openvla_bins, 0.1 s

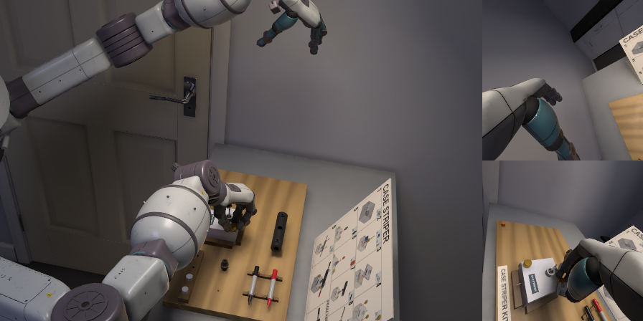R -22 164 1487, -4 77 64, 83 -33 44, 9, tips 21 43 153, 34 72 154, 9 72 154. L 123 -301 1470, -27 52 81, -95 -4 -30, 119, tips 21 14 152, 30 -130 154, 6 -130 154. Base. Camera 1157, 6 -78 -63

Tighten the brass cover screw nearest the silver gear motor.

128 128 128 126 153 149 0 128 128 128 128 128 128 128 128 128 128 128 128 128 128 128 255 128 128 128 128 128 128 128 128 128 128 128 128
